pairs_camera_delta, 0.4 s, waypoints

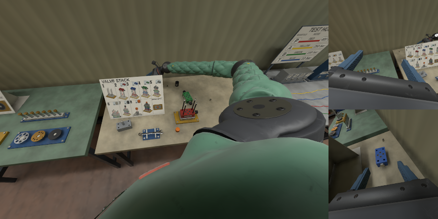R -150 -269 958, -84 30 45, 4 -80 59, 78. L -636 -28 277, -3 -60 80, 94 26 24, 110. Base. Head -35 54. Camera 738, 0 -59 -81

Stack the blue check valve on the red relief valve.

R: position x=-96 y=+35 z=+36 rotation rx=+0.2 ry=+0.7 rz=+1.1 | L: position x=-1 y=+1 z=+0 rotation rx=+0.1 ry=+0.0 rz=+0.0 | base forward=+0 left=+0 turn_left=+0.0
